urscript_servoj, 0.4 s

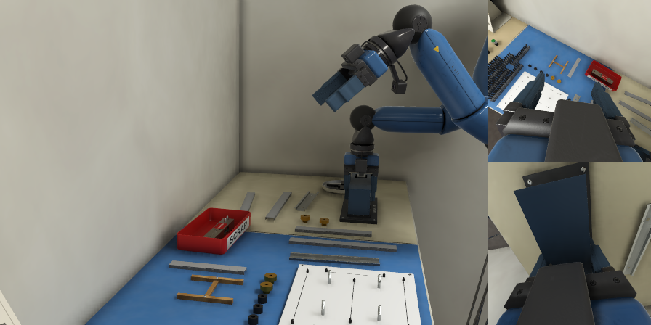R joints -19 8 83 0 -91 -77, 466 -84 46, 0 0 -100, 99 11 0, 62. L joints 26 2 140 0 -93 0, 480 409 371, 68 33 -66, 44 -90 0, 94. Torso joints 839. Base. Camera 266 1574 497, 31 -93 -21, -95 -32 0
servoj([-0.3273, 0.1478, 1.4425, 0.0015, -1.5919, -1.3500]) # right
rq_move(87) # right
servoj([0.4480, 0.0386, 2.4366, -0.0036, -1.6254, 0.0021]) # left
rq_move(1) # left
set_torso([0.839])
set_base([0.000, 0.000, 0.0000])

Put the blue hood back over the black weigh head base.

servoj([-0.3275, 0.1507, 1.4156, -0.0006, -1.5653, -1.3492]) # right
rq_move(114) # right
servoj([0.4452, 0.0403, 2.4337, -0.0061, -1.6247, 0.0034]) # left
set_base([0.000, 0.000, 0.0002])
